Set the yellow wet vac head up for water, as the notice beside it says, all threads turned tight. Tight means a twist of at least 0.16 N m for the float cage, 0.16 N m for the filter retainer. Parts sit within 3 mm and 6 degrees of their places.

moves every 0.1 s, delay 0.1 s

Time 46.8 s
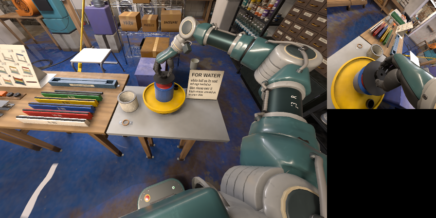C553 R501587374500600500400500505032t515524624i521570625m504571626r488566622l472567609e582542318

R499513498t501512498i499492498m501493498
R499512498
R499509499
R500506499i500493498
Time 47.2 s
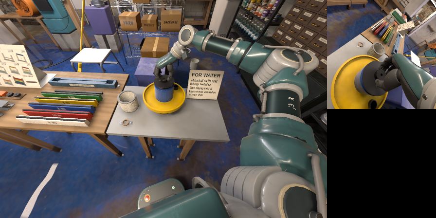C553 R501592374500600500400500504033t515523624i521569625m504571625r488566622l472567609e583544318

R500504498500507500500
R499503498500519500500
R499502498501531499500t502515497
R499502498501540499500t502517496i499492499
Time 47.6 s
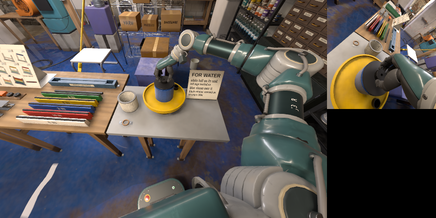C553 R501594374500600500403500524032t514523624i521569625m504571625r488566622l472567609e585545317

R498502499500544500500t503520495i499490498m500492497
R498502499500546501500
R498502499500545500500
R499502499500537500500
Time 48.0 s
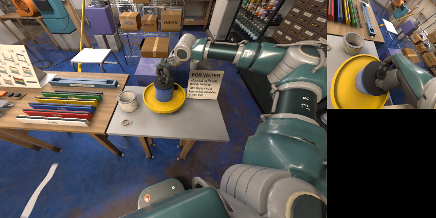C553 R500594375500600500437500578032t514524624i521570625m504571625r488566622l472567609e588539314

R499503499501527500500
R499502499501515499500
hold
hold
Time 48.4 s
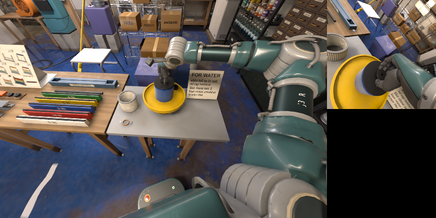C553 R500594375500600501466499594032t514524624i521569625m504571625r488566622l472567609e584537316

R499499499500500500500t504518496
R500500499t502509498i500495499m500496499
R500501498t499500500i500501500m500501500
R501500497503501501500t499499500r500501500l500501500
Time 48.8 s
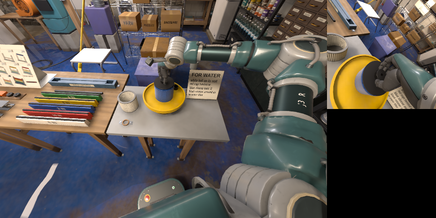C553 R500594375500600501466499594033t515523624i521570625m504571625r488566622l472567609e584537316

R502499497507501503500t500499500i500501500m500502500r500502500l500502500
R502498497509500503500t500498500i500502500m500502500r500503500l500503500
R502497498509499503500t500497500i500503500m500503500r500504500l500504500
R501498498506500502500t500491500i500509500m500508500r500513500l500514500
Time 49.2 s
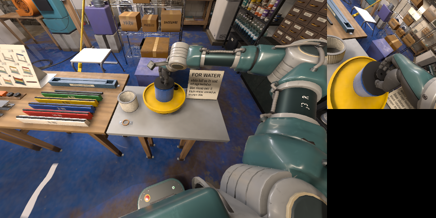C553 R501594375496599511467489594038t514521624i521573625m504574625r488568622l472569609e587538314

R499499498502500501500t501489500i500512500m500510500r500515500l501515500
Ri500508500m500507500r500512500
Rt501495500l500505500
hold
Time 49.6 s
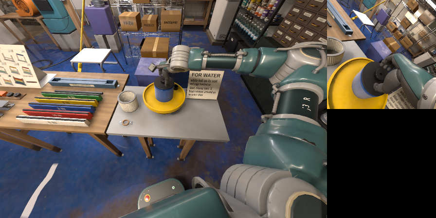C553 R501594375495599514467485593058t515511624i521584626m504584625r488584622l473585609e589540313

Rt500497500
R500501499t500498500
R498503498t500498500
R490504496
R479505496t501498500
R468505508
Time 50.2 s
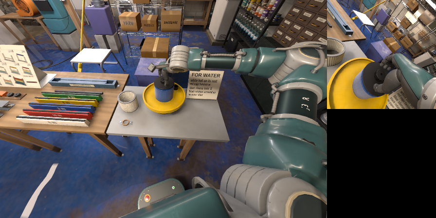C553 R499594375495599514467485593059t513510624i521584626m504584625r488585622l472586610e587540315

R465505522
R480505537t503499500
R502504544
R527504536
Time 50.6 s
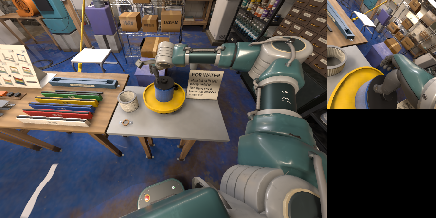C553 R488594384495599513467486593062t515507624i521584626m504584625r488585622l472586610e576539322

R543504520t499501501
R548503495t497500501
R540504472t496498501
R519504456t496495500
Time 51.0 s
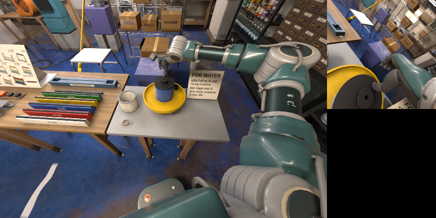C553 R503594392494599513467486593056t518513625i521584626m504584625r488585622l472586610e584542317

R496504451t497493500
R473504461t497492500
R459504477
R454505501t499491500
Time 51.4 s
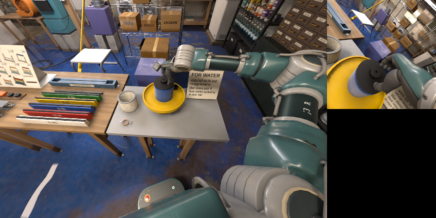C553 R503594376494599514467485593056t514513625i521584626m504584625r488585622l472586610e590543313

R460505523t501491499
R479505538t503494499
R501505545t505498500
R526504537t503502501
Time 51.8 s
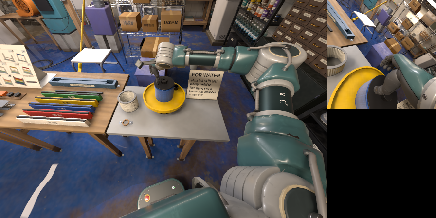C553 R488594384495599513467486593066t513503624i521584626m504584625r488585622l472586610e576543322

R544504521t499503501
R549504495t497502500
R541504473t495500500
R520504457
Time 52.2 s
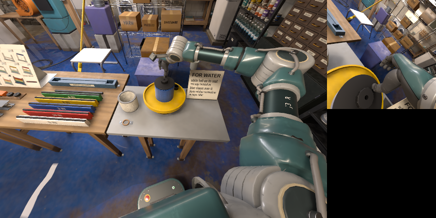C553 R503594392494599513467486593059t518510625i521584626m504584625r488585622l472586610e584545317

R497504452t495497500
R474504461
R459504477t497495500
R454505500t500494500
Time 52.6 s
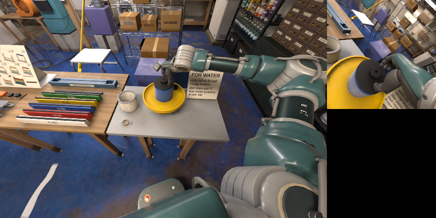C553 R503594376494599514467485593057t513512624i521584626m504584625r488585622l472586610e590547313

R459505522t502493500
R478505538t504495500
R501505545t505498500
R526505537t504501500
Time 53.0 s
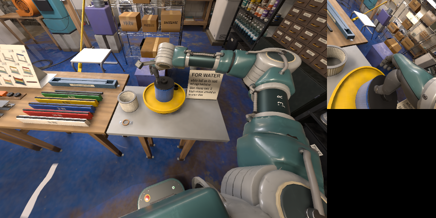C553 R488594384495599513467486593064t512505624i521584626m504584625r488585622l472586610e576547323

R543504521t500502500
R548504496t497501501
R542504474t496499501
R521504457t496497501
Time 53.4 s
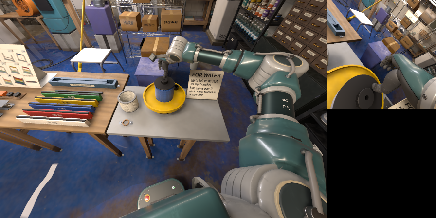C553 R503595392494599513467486593059t518511624i521584626m504584625r488585622l472586610e584548318

R498504451t496495500
R474505461t495494500
R459505477
R454505500t499492500
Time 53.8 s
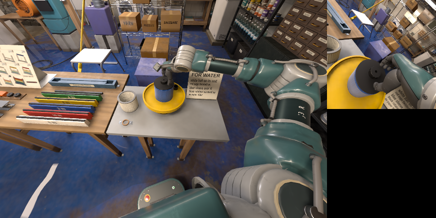C553 R503595376494599514467485593056t514513625i521584626m504584625r488585622l472586610e591550313

R459505521
R478505537t504494500
R500505545t505498500
R525505538t503502500
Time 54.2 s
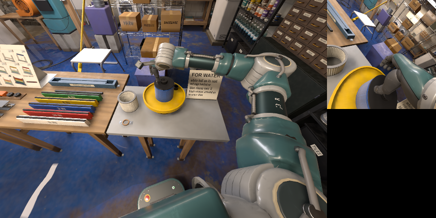C553 R488595383495599513467486593066t512504624i521584626m504584625r488585622l472586610e577550323

R543504522t499504500
R549504497t497502500
R542504474t496500500
R519504459t496497500
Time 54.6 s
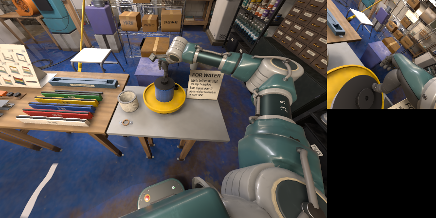C553 R503595393494599513467486593059t517511624i521584626m504584625r488585622l472586610e584551318

R497504455
R483504466
R480504480t498495500
R487504490t499494500
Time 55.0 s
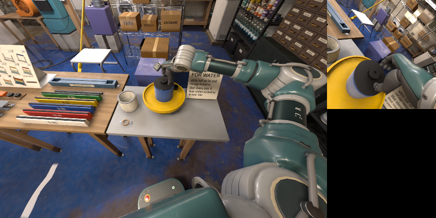C553 R504595378494599514467485593057t514513624i521584626m504584625r488585622l472586610e591552313

Rt503493500
Rt506494500
Rt507493500
R498504497t506500501i500498500m500497500r500497500l500499500
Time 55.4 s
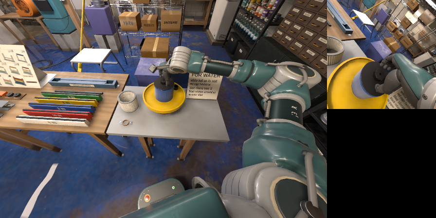C553 R501595376495599514467485593059t510511624i521584626m504584625r488585622l472586610e589552314

R497503498496500499500t504503501i500499500m500499500r500496500l500496500
R497503499492500497500t504511500i500496500m500498500
R496504500491500496500t504518498i500491499m500496499
R497503500492501497500t504523497i499489499m500494499
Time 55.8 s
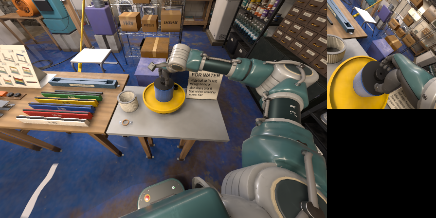C553 R501596375497600507466492594056t512512624i521582626m504583625r488581622l472583610e587552316

R498502499495501498500t501494501i500501500m500499500
Rt501488502
Rt501487501i500507501
Ri500506501
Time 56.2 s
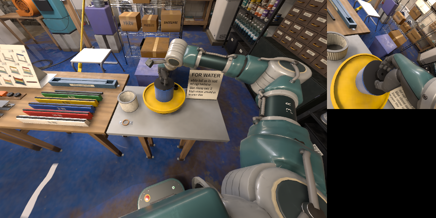C553 R500596375500600499467501594046t515517625i521577625m504579625r488581622l472582610e585551318

Rt500503499i500499500m500498500r500497500l500499500
R500502499500502500500i500495500m500495500r500495500l500497500
R500502499500504500500t500506500r500495500
R500502498500504499500t500505500i500495500m500495500r500494500l500497500
